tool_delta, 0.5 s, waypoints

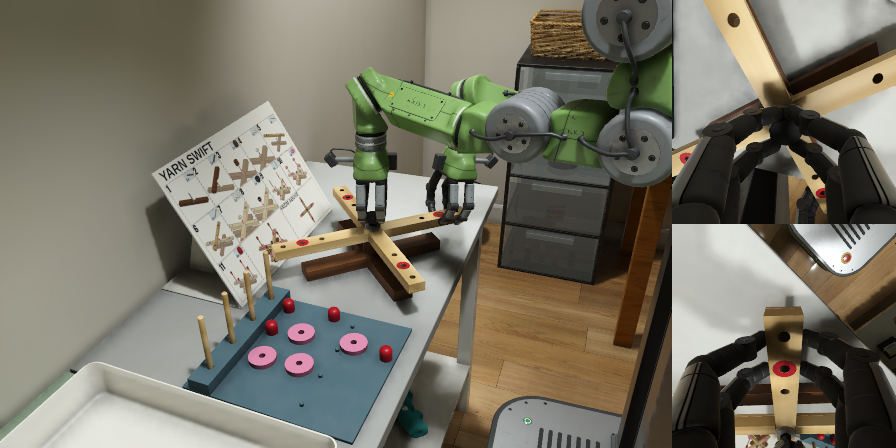R 199 628 1123, -19 98 -6, 33 0 -95, 27, tips 18 -21 146, 18 22 146, -18 21 146, -18 -21 146. L 43 592 1070, 0 100 0, 14 0 99, 1, tips 21 7 144, 18 -10 145, -18 -10 145, -18 13 147. Base. Camera 703, -3 49 87, 100 5 0

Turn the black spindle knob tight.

R500500500500500500485t500512495i499483494m499482493r500518494 L500501501500500556499t498493497i500516492m500516493r500479491 B500500500
